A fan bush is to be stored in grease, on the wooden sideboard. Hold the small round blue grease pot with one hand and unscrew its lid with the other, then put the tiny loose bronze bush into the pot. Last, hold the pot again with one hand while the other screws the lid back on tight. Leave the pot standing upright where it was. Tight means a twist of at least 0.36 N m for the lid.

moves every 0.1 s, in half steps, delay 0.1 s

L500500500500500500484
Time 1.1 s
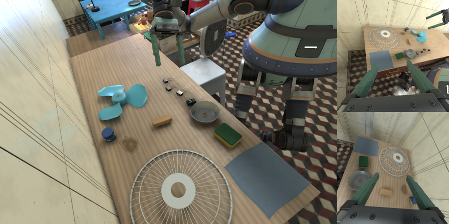C549 R493585370506568427414467462080e513594461 L608578319425566501474469591080e700591328

R498502499
R496504500500502500500 L497502501498502499500
R486512497496508498500 L487508503493506496500
R472524493495516497500 L478514505487512494500
R458538490493524496500 L471520506481518493500
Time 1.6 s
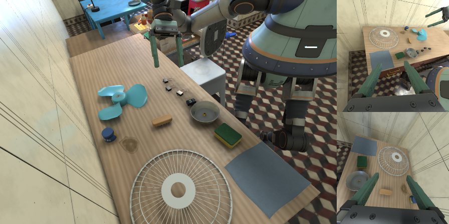C549 R491587370504566425412467466080e514595461 L606579319426568501477472593064e699591328

R449546491491530496500 L465526507478522491500
R443548490489534495500 L462528508475524488500
R441550489489534495500 L462528508475526488500
R441552489489534495500 L462528508475526488500
R443550490489534495500 L463528507477526489500
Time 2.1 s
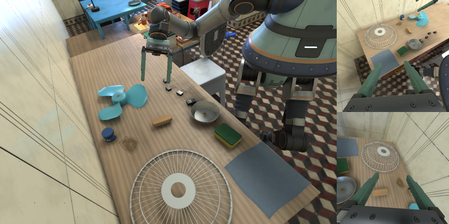C549 R476600367485560421405470496080e522602462 L597586321434575502497495600064e690589324

R441552489489534495500 L462528508477528489500
R441552489489534495500 L464528509478528489500
R442552491491534496500 L467526508478528489500
R442550491491534496500 L470526507478530489500
R442550491489534495500e515528469 L470524507480530490500
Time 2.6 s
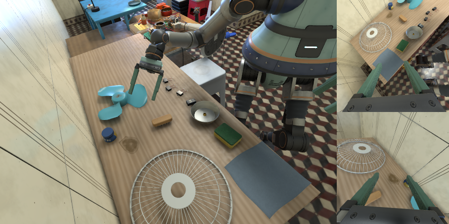C549 R460614364463553424407476529080e528610457 L587594324443582501524515596064e680587321

R441552493489534495500e518534458 L468526506480530490500
R441552493489534495500e527548431 L471524506481530489500
R442550491489534495500e535556406 L472524506481530489500
R444550491491534496500e536550395 L472524506483530489500
R444550492491534496500e534538390 L474524507483532489500
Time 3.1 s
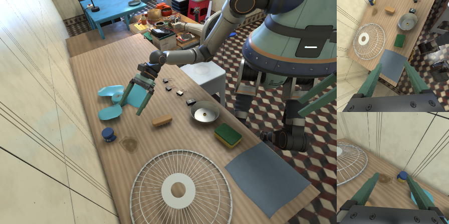C549 R442629361440548435422486561080e536624435 L578601326453588501555528579064e669583319

R443552494489534495500e530524385 L475524506484532488500
R443552494489534495500e524512383 L475524506486532488500
R444552492491534496500e514500395 L477522506486532488500
R447548494491532496500e505488404 L479520506487530491500
R457538497493526496500e499484421 L482516505490524493500
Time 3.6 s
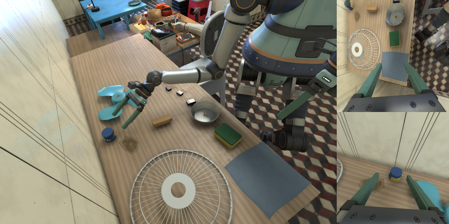C549 R428642360427546450442496581080e540627412 L572607327462593501577531556064e661580319

R472526498495518497500e497488452 L488512501494516495500
R484514501498510499500 L495506502495510496500
R493506501 L497502501
R496502503500502500500
hold
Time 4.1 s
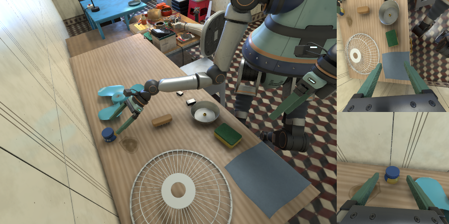C549 R423647359422546457452500588080e539624400 L570609328466594500584530546064e657578320

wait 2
R498500499
R496504498
R487514494
R479524488
R472532484
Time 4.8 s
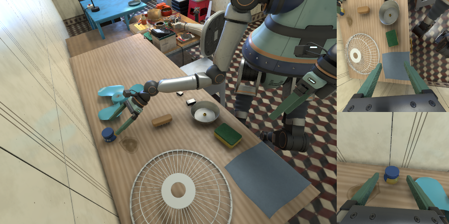C549 R421649359422546457452500588080e538624400 L570609328466594500584530546064e657579320

R470536483
R473534487
R480526490
R487520494
R493514496
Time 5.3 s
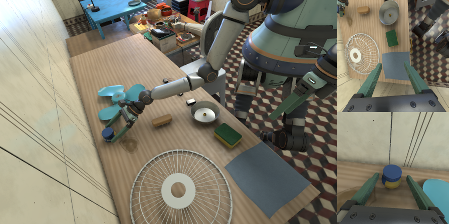C549 R414657355422545457452500588080e529620399 L570609328466594500584530546064e657579320

R496506498
hold
hold
R500500500500500500460
R498500499500500500460
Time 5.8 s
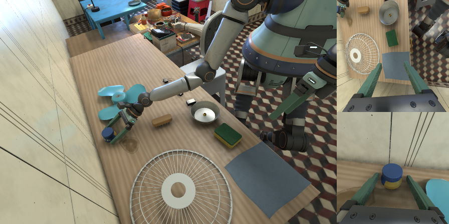C549 R413659354422545457452500588080e528619399 L570609328466594500584530546064e657579320

R498502499500500500460
R500500500500500500460
R500500500500500500490
R500500500500500500490
R500500500500500500490
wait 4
R500496500 L500500500500502500500
